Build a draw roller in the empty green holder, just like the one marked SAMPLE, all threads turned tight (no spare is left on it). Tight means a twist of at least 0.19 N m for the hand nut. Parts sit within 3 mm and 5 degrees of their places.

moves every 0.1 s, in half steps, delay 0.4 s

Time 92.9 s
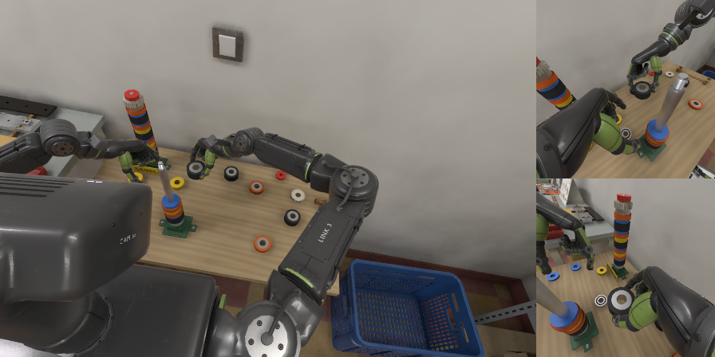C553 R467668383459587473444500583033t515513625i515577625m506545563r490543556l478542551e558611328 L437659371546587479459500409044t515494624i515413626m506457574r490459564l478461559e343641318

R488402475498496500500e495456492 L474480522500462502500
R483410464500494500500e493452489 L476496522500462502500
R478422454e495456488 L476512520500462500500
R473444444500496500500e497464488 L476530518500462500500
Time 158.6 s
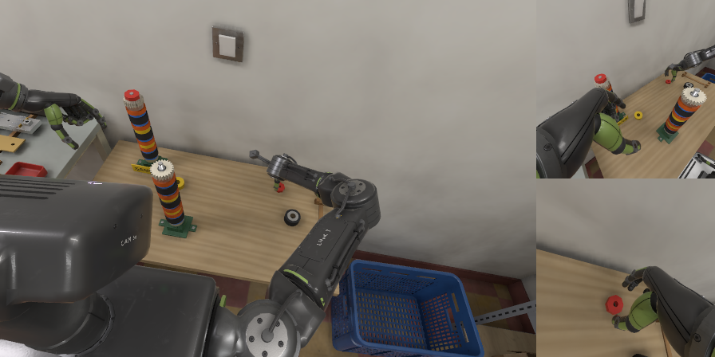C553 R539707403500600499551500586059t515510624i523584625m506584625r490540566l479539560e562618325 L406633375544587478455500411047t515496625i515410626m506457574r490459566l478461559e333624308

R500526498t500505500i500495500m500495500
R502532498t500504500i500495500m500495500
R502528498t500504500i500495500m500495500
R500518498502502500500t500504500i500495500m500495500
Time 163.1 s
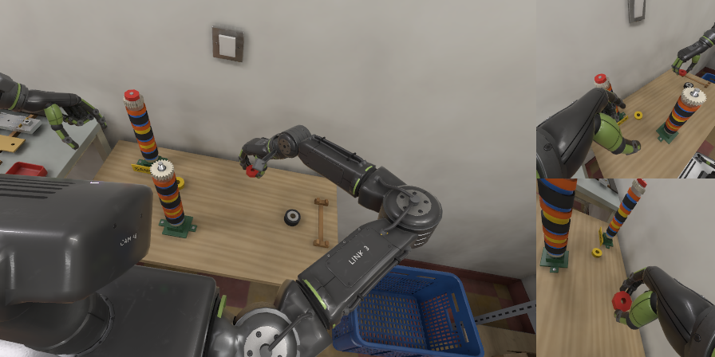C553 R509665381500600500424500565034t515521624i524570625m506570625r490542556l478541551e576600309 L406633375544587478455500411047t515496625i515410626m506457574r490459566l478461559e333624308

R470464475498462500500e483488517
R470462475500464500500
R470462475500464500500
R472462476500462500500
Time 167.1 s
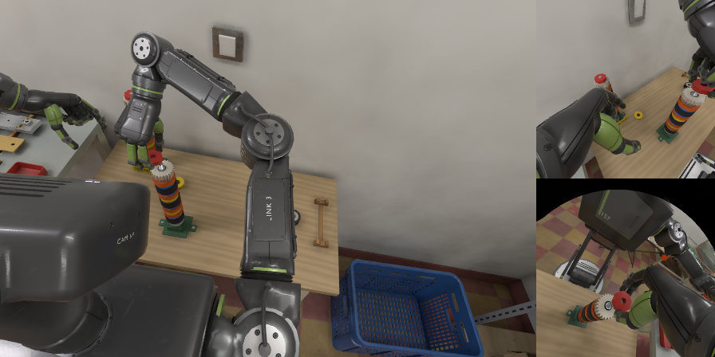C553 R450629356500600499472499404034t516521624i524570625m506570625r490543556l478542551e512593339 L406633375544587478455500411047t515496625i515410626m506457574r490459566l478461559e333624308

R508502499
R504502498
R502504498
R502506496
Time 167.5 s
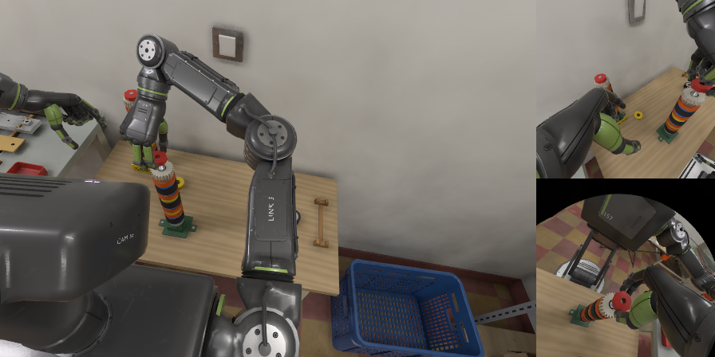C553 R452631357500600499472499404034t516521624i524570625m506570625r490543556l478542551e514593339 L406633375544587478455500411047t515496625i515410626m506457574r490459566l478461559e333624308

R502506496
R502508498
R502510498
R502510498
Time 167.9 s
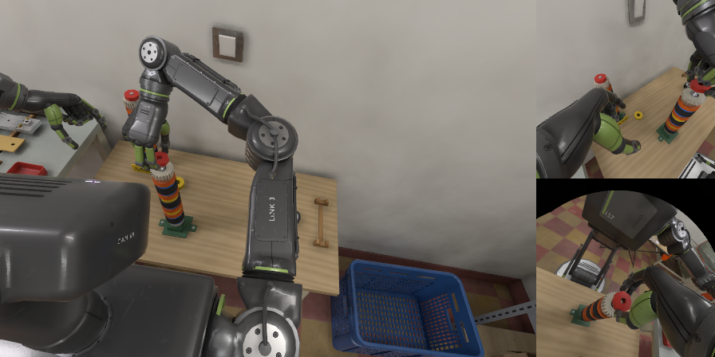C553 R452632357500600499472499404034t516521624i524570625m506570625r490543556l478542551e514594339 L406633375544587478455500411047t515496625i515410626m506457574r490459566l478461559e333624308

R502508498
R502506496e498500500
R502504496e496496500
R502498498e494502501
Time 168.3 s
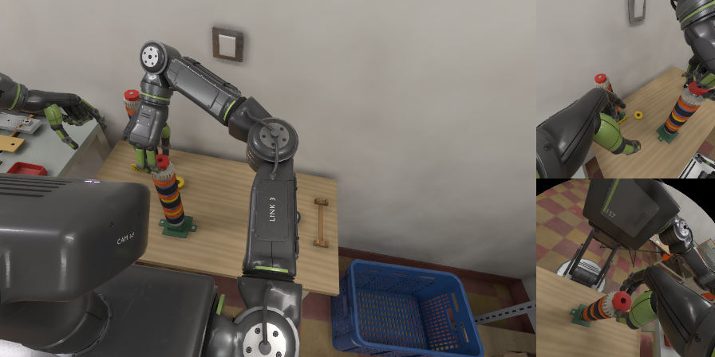C553 R452634357500600499472499404034t516521624i524570625m506570625r490543556l478542551e515595339 L406633375544587478455500411047t515496625i515410626m506457574r490459566l478461559e333624308

Re496506502
hold
hold
hold
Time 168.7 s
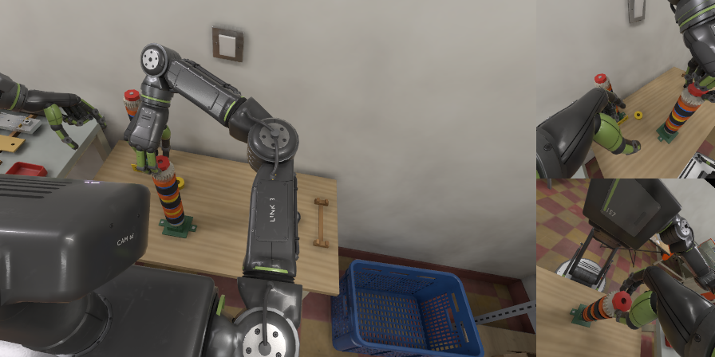C553 R452635357500600500472500404034t516521624i524570625m506570625r490543556l478542551e515595339 L406633374544587478455500411047t515496625i515410626m506457574r490459566l478461559e333624308

hold
R502498496500516500500
R502498496500534500500t501514497i499493498m500495499
R504498498500556500500
R502498498500574500500e571490488
R502498498502590500500
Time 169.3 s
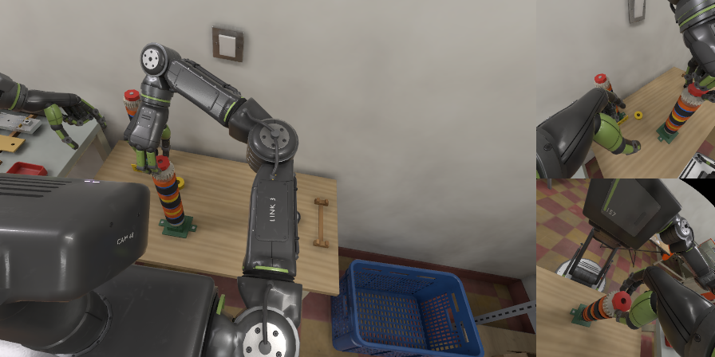C553 R452635357500600499472499404034t516521624i524570625m506570625r490543556l478542551e515596339 L406633375544587478455500411047t515496625i515410626m506457574r490459566l478461559e333624308

R502498498502600500500e589468469
R502498498500602502500
R502498498500600502500e564444455
R502498498500594502500
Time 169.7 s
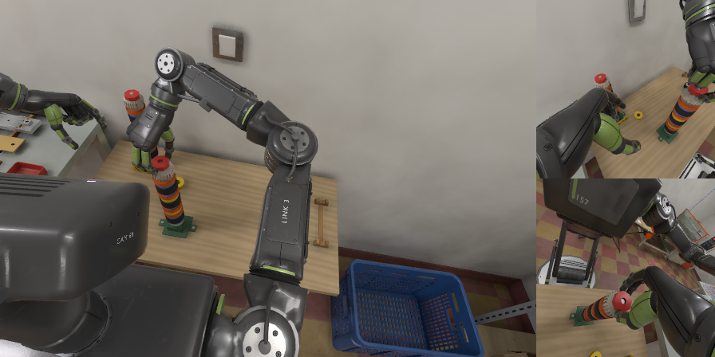C553 R452635357501600499438500422034t514521624i524570625m506570625r490543556l478542551e526595338 L406633375544587478455500411047t515496625i515410626m506457574r490459566l478461559e333624308

R502498498500586502500t504513497e518418449
R502498498500578502500
R502498498502574500500
R500498496502570500500e443394433
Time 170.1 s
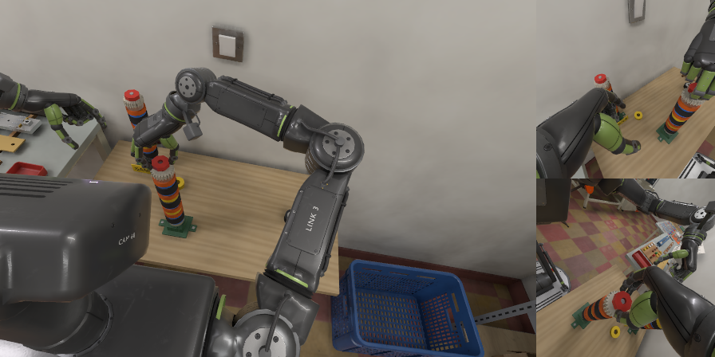C553 R452635357501600499401501485034t514521624i524570625m506571625r490543556l478542551e543586330 L406633375544587478455500411047t515496625i515410626m506457574r490459566l478461559e333624308

R500498496500570500500
R502496498500574500500
R504496498500578498500e397428429
R504498498500584498500e415460455
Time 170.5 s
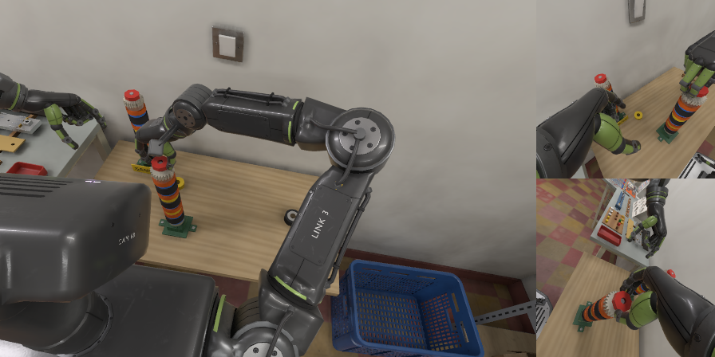C553 R452635358500600499410500543034t516521624i524570625m506570625r490543556l478542551e543568319 L406633375544587478455500411047t515496625i515410626m506457574r490459566l478461559e333624308

R504498500500588500500e435486485
R502496500500594500500e445504511
R502496498500600500500e449522538
R502496498500604500500e449538556
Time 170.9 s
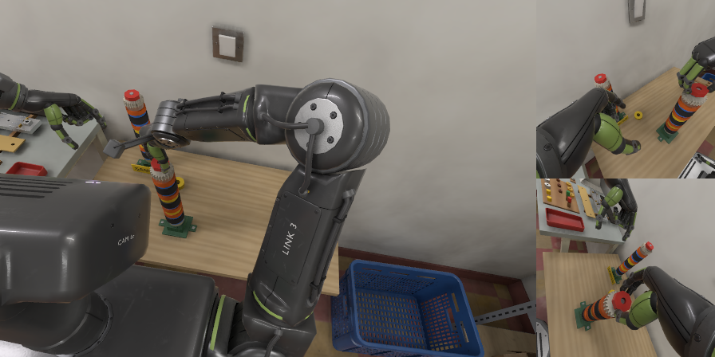C553 R452635358500600499445501584034t516521624i524570625m506570625r490543556l478542551e524548303 L405633374544587478455500411047t515496625i515410626m506457574r490459566l478461559e333624308

R500496498500606500500e450554568
R500496496500606500500e452568574
R502496496498606500500e456580577
R502498496498606500500e462590575
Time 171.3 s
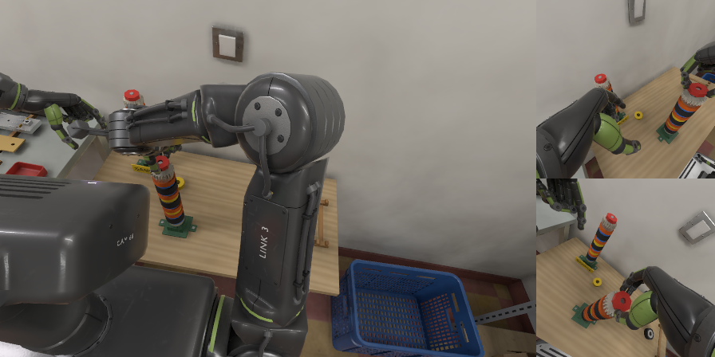C553 R453635358500600500511500599034t516521624i524570625m506570625r490543556l478542551e512548304 L406633375544587478455500411047t515496625i515410626m506457574r490459566l478461559e333624308

R502498496498604500500e466598569
R502498496498594500500
R504498496498578500500e465532511
R502496494500548500500
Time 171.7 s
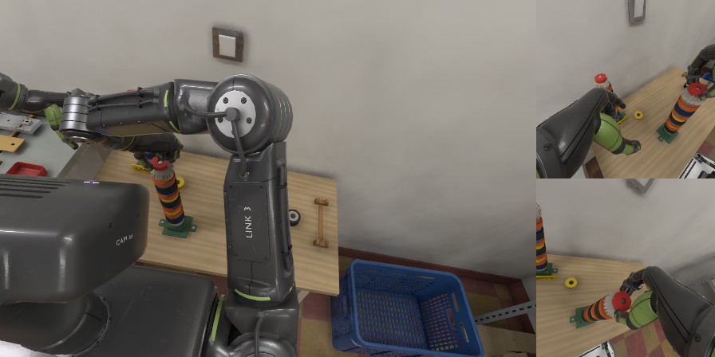C553 R453635358500600500578500562034t516521624i524570625m506570625r490543556l478542551e502561319 L405633375544587478455500411047t515496625i515410626m506457574r490459566l478461559e333624308

R502496494500520500500e486500497
hold
R502496498500500502500
Rt501512498i499494499
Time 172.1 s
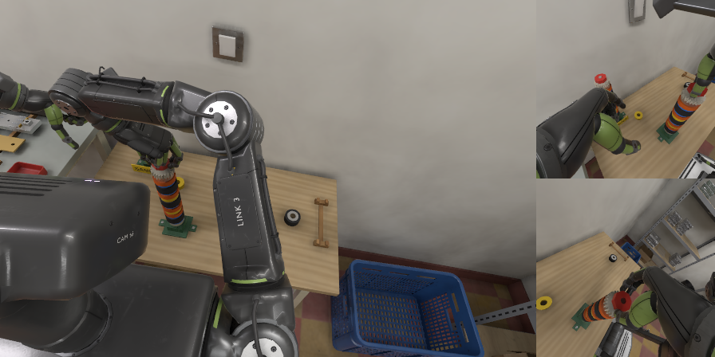C553 R453635358500600500600500498034t516521624i524570625m506570625r490543556l478542551e496575328 L406633375544587478455500411047t515496625i515410626m506457574r490459566l478461559e333624308

R502496498500496500500t500505499i499497499m500497499
R502496496500492500500t500499500i500501500m500501500
R502496496500484500500t500498500i500503500m500503500
R502496498500472500500t500496500i500504500m500505500e512506505
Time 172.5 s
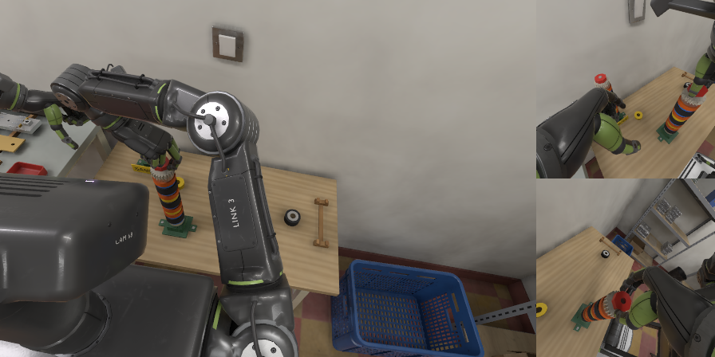C553 R453635357500600500599500489034t516521624i524570625m506570625r490543556l478542551e494575328 L406633375544587478455500411047t515496625i515410626m506457574r490459566l478461559e333624308

R502498498500450500500t500492500i500508500m500509500r500499502l500499501
R504500498500430502500t500494500r500498506l501498505
R504498498502412502500t499497500r500498504l500498504
R502496498502398500500r500499507l501498506
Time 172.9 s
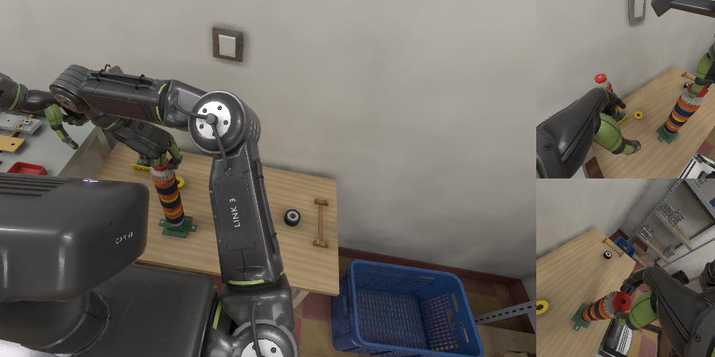C553 R453635357500600499600500496037t516519624i524572625m506572625r490543556l478542551e495574328 L406633375544587478455500411047t515496625i515410626m506457574r490459566l478461559e333624308

R502496498500392500500
R502498498500392500500r500499504l501499504
R500500498500392500500r500500502e595528514
R500498498500390500500l500500501
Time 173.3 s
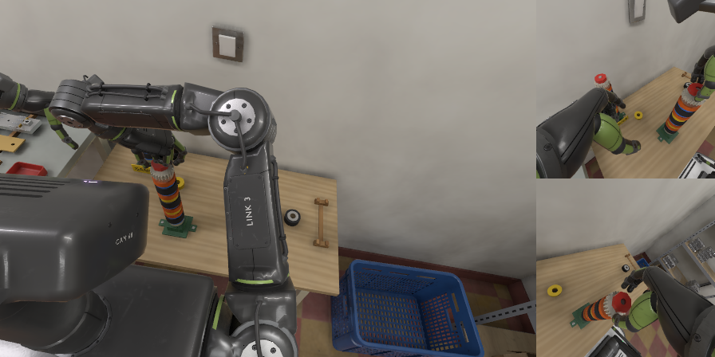C553 R453635358500600499590501544052t516513624i524579625m506580626r490541560l478540554e503573328 L406633375544587478455500411047t515496625i515410626m506457574r490459566l478461559e333624308

R502498498500390500500
R502500496500392502500
R502500496500398502500
R502500498500408502500e560552497
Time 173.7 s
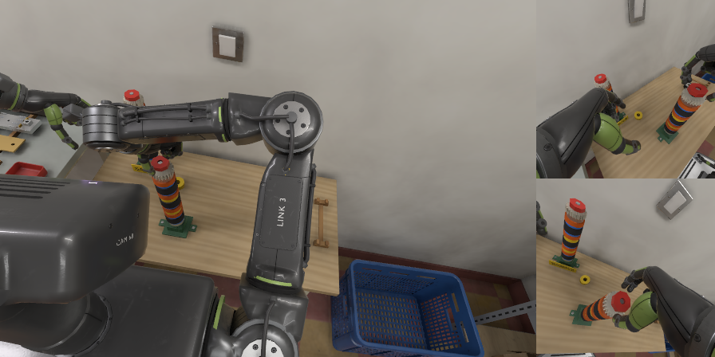C553 R453635358500600499529501596052t515513624i524580625m506581626r490540565l479539559e522574330 L406633375545587478455500411047t515496625i515410626m506457574r490459566l478461559e333624308

R500500500500418502500
R500498498500424500500
R500498498500426500500
R500500498500426500500
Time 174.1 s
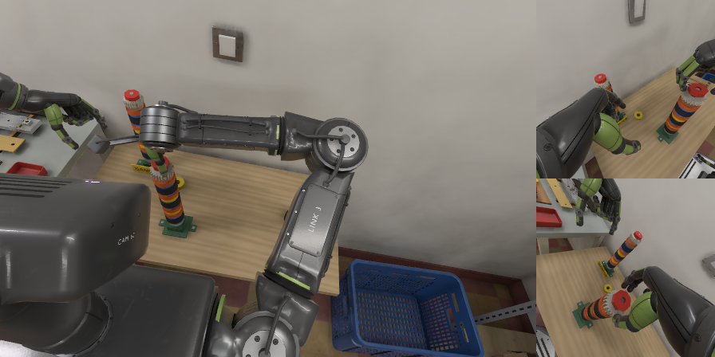C553 R453635357500600499451501587052t515513624i524580625m506581626r490541566l479539559e542586330 L406633375544587478455500411047t515496625i515410626m506457574r490459566l478461559e333624308

R502500498500422500500
R502498496500416500500
R500498496500408500500
R500500498500400500500e431530528
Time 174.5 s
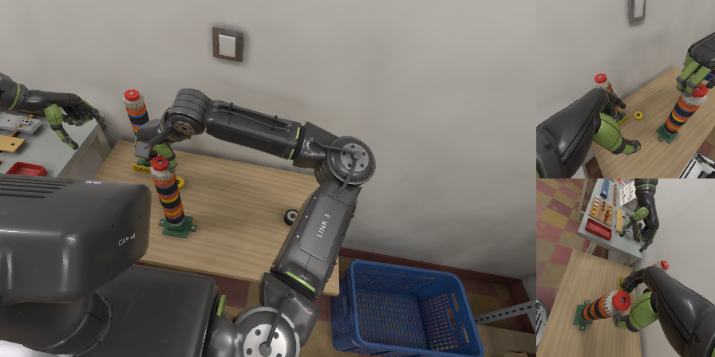C553 R452635358501600500411501545052t515513624i524580625m506581626r490541566l479539559e548596331 L405633375544587478455500411047t515496625i515410626m506457574r490459566l478461559e333624308

R500500498500394500500e418508525
R500498496500392500500
R502498496502390500500e394486517
R502498496502388500500e397458504
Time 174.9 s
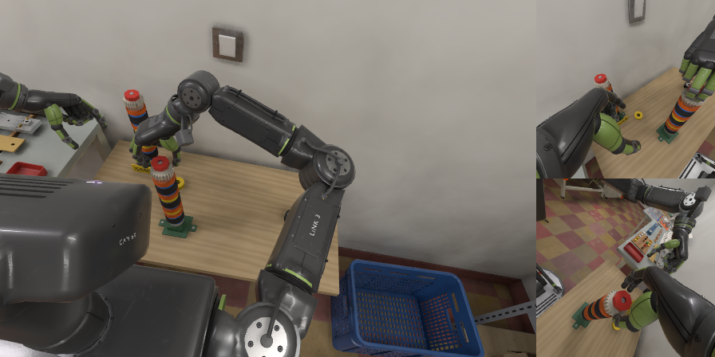C553 R452635357500600500401500484052t515513624i524580625m506581626r490541566l479539559e542606336 L406633375544587478455500411047t515496625i515410626m506457574r490459566l478461559e333624308

R502498496502400498500e408438492
R504498496502420498500e425440488
R504496498502450498500e451460488
R504496498500480498500
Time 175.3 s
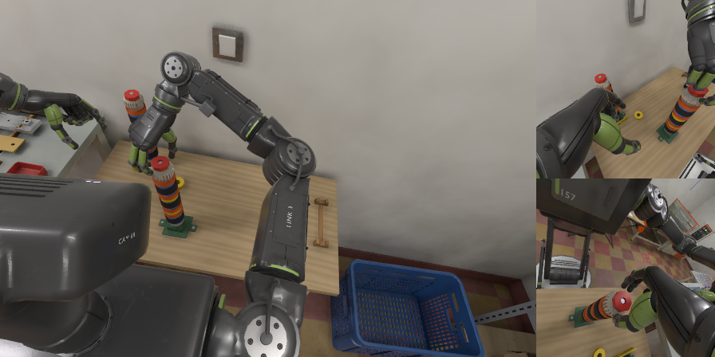C553 R452635357499600499443499418052t515513624i524580625m506581626r490541566l479539559e523607341 L405633375544587478455500411047t515496625i515410626m506457574r490459566l478461559e333624308

hold
R504500498500500500500
Rt500503500i500498500m500497499
R500500496t500505500i500495500m500495499
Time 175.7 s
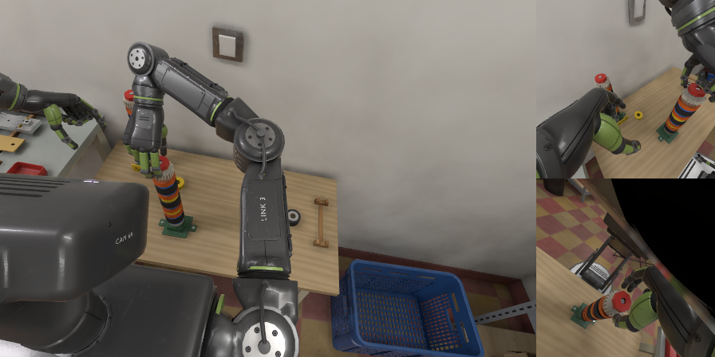C553 R452635357500600499498499400052t515513624i524580625m506581626r490541566l479539559e508596339 L405633374544587478455500411047t515496625i515410626m506457574r490459566l478461559e333624308

R498500496502504500500t500505500m500495500
R500500496t500505500i500496500m500496500
R502500496500504500500t500504500i500496500m500496500
R502500498500506500500t500504500i500496500m500496500
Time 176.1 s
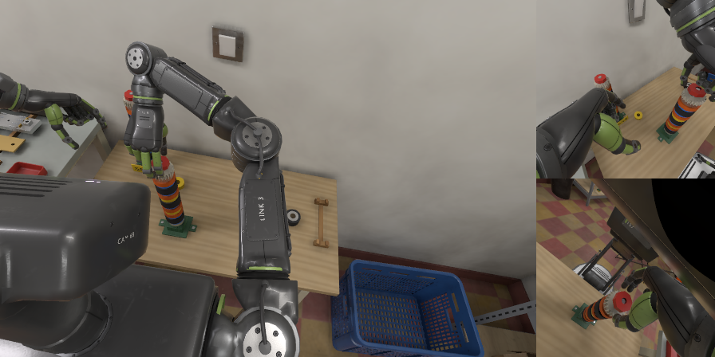C553 R452635357500600499500499400051t515513624i524579625m506580625r490541566l479539559e507596339 L406633375544587478455500411047t515496625i515410626m506457574r490459566l478461559e333624308

R502498498t500499500i500496500m500496500
R502498496500506500500i500499500m500496500
R502498496500508500500i500501500m500496500
R502498498500514500500m500496500
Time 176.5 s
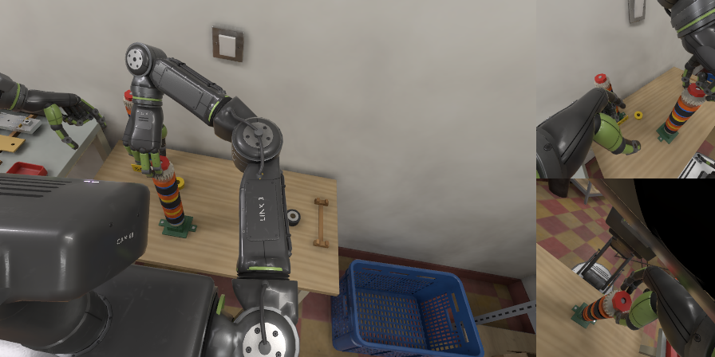C553 R452636357500600500498500400040t515519624i524574625m506574625r490541566l479539559e508596339 L406633375544587478455500411047t515496625i515410626m506457574r490459566l478461559e333624308

R502498498500524500500t501505500i499498500m500499500e516492499
R502498498500540500500t501511499i499495500m500498499r500500498l500501498
R504498498500558502500t501512498i499495499m500497498r500500497l501500497
R504498498500578502500t501509498m500496498l501501497
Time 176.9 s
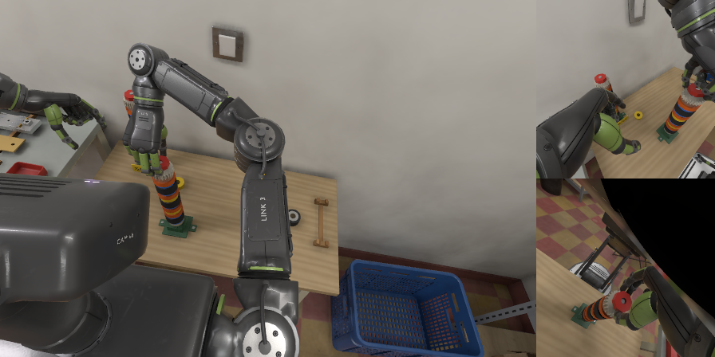C553 R452636357500600499493499400038t515518624i524572625m506570625r490541566l479539559e509596339 L406633375544587478455500411047t515496625i515410626m506457574r490459566l478461559e333624308

R502498498500598500500i499495499r500500497l501501497e594484484
R502496496500610500500t503510498i499494499m500496499r500500497
R502496496500612502500l500500498e593456462
R502496496502608502500t503512498i500493499m500494499r500500497l500500498
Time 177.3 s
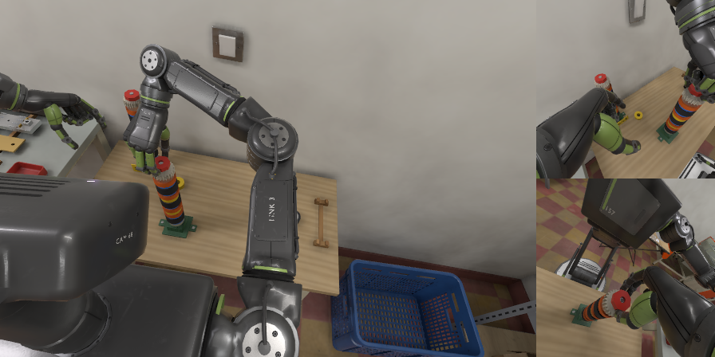C553 R452636357500600499465500406033t514521624i524571625m506569625r490541564l479539558e517595339 L405633375545587478455500411047t515496625i515410626m506457574r490459566l478461559e333624308

R502496498502602502500l500500498
R502496498500594502500i499493499r499501497l500501498e525418446
R502496498500584502500
R502494498502580500500e467390433
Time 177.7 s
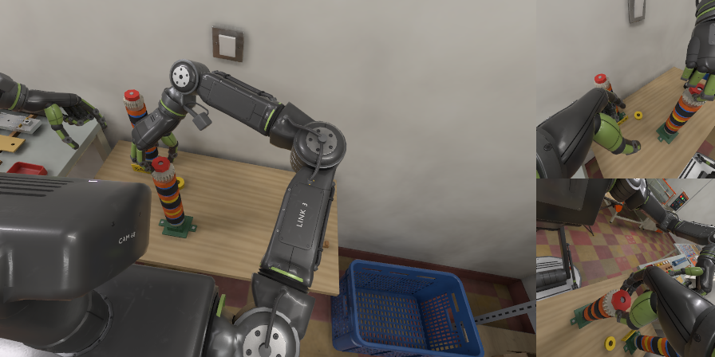C553 R452636357501600499409500458032t514522624i523570625m507568624r491541561l479540555e537589334 L406633375544587478455500411047t515496625i515410626m506457574r490459566l478461559e333624308

R500494496502576500500t503512498r500501499l500501499
R500496496500574500500e409386414
R502494498500576500500e395404415
R504494498502578498500t504512498r500501499e388428419
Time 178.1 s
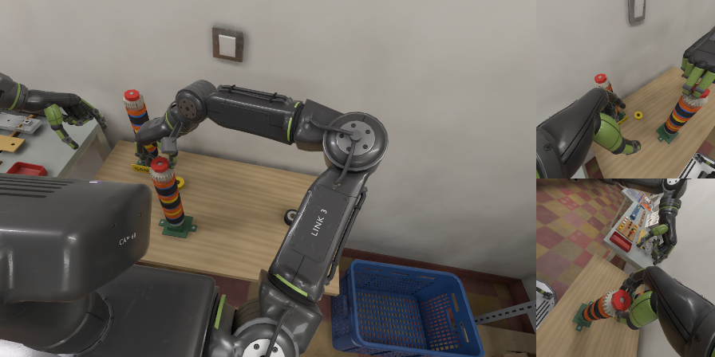C553 R452636358500600499404500526032t514522624i524570625m507567625r490541557l479541552e544573322 L406633375544587478455500411047t515496625i515410626m506457574r490459566l478461559e333624308

R504494500502580500500e388450426
R504496500500586500500e402474448
R502496498500598500500e423496484
R500496498500608500500e440514517
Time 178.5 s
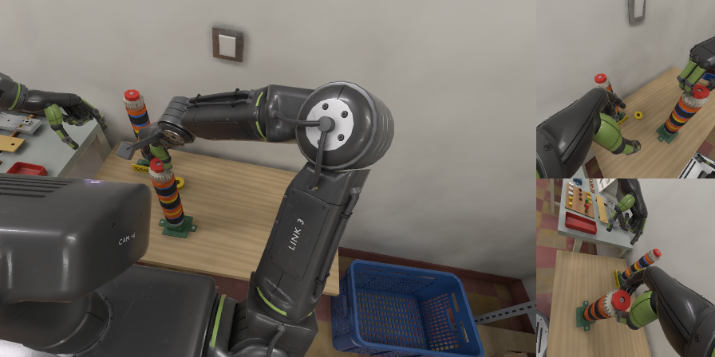C553 R452636357500600499433501574032t514521624i524570625m507567625r490542557l478542551e527550305 L406633375544587478455500411047t515496625i515410626m506457574r490459566l478461559e333624308

R502494498500612500500e450530546
R502494498500612500500e458546567
R500496498500612500500e461560581
R500496496498612500500e465574587
